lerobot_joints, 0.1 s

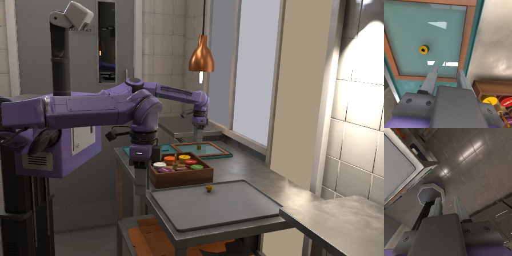R joints 152 66 39 108 -32 -111 64, 453 -354 196, 0 0 -100, 6 -100 0, 32. L joints 141 72 27 75 -42 -98 46, 478 584 88, -1 -1 -100, 40 -92 1, 48. Torso joints 766. Base. Camera 695 -1203 561, -13 97 -22, 99 15 4
{"right_j1.pos": 151.5, "right_j2.pos": 66.4, "right_j3.pos": 38.9, "right_j4.pos": 108.0, "right_j5.pos": -32.0, "right_j6.pos": -111.1, "right_j7.pos": 64.0, "right_grip.pos": 34, "left_j1.pos": 140.7, "left_j2.pos": 72.3, "left_j3.pos": 26.7, "left_j4.pos": 74.5, "left_j5.pos": -42.4, "left_j6.pos": -97.6, "left_j7.pos": 45.9, "left_grip.pos": 51, "t1.pos": 766.2, "forward.pos": 0.0, "left.pos": 0.0, "turn_left.pos": 0.0}

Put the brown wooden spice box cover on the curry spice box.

{"right_j1.pos": 151.5, "right_j2.pos": 66.4, "right_j3.pos": 38.9, "right_j4.pos": 108.0, "right_j5.pos": -32.0, "right_j6.pos": -111.1, "right_j7.pos": 64.0, "right_grip.pos": 34, "left_j1.pos": 132.4, "left_j2.pos": 68.8, "left_j3.pos": 28.6, "left_j4.pos": 59.4, "left_j5.pos": -37.4, "left_j6.pos": -96.3, "left_j7.pos": 39.8, "left_grip.pos": 51, "t1.pos": 766.4, "forward.pos": 0.0, "left.pos": 0.0, "turn_left.pos": 0.0}
